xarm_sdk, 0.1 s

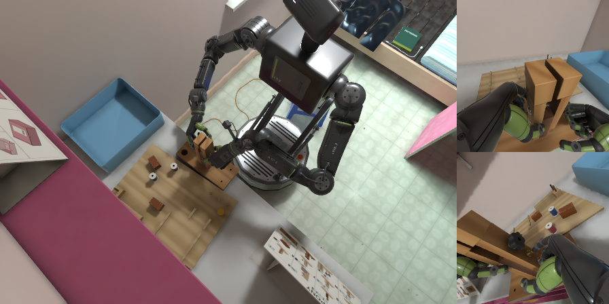R 453 -132 102, 18 95 -26, 94 -24 -23, 39, tips 15 11 124, 17 88 125, 7 43 74, -10 40 66, -22 39 59. L 482 -72 138, 5 -58 -81, -100 -8 0, 29, tips 17 -16 124, 18 -74 125, 7 -45 63, -10 -43 56, -22 -42 51. Base. Camera 741 265 1261, -27 -24 -93, -68 74 1
right.set_servo_cartesian([453.1, -132.0, 101.8, -138.5, -70.0, 36.0])
right.set_gripper_position(350)
right.move_thumb(14.7, 11.2, 124.2)
right.move_index(17.1, 88.1, 125.4)
right.move_middle(6.5, 43.1, 73.8)
right.move_ring(-9.8, 40.3, 65.6)
right.move_little(-21.6, 39.4, 59.3)
left.set_servo_cartesian([482.1, -72.1, 138.5, -179.9, -35.4, -85.6])
left.set_gripper_position(252)
left.move_thumb(17.0, -15.8, 124.2)
left.move_index(17.8, -73.7, 125.4)
left.move_middle(6.5, -44.9, 62.9)
left.move_ring(-10.5, -42.6, 56.1)
left.move_little(-22.1, -42.2, 51.0)
base.move(0.0, 0.0, 0.0)

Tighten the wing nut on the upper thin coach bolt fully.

right.set_servo_cartesian([449.8, -132.3, 96.2, -136.7, -68.9, 34.4])
right.set_gripper_position(217)
right.move_thumb(14.7, 11.3, 124.2)
right.move_index(13.1, 72.1, 124.4)
right.move_middle(6.5, 44.0, 73.2)
right.move_ring(-9.8, 39.7, 65.4)
right.move_little(-21.5, 39.4, 59.0)
left.set_servo_cartesian([484.6, -71.2, 131.1, -179.9, -34.8, -85.3])
left.set_gripper_position(119)
left.move_thumb(17.3, -56.7, 111.0)
left.move_index(20.8, -37.7, 111.4)
left.move_middle(6.5, -45.0, 62.8)
left.move_ring(-10.7, -42.8, 55.9)
left.move_little(-21.7, -42.2, 50.8)
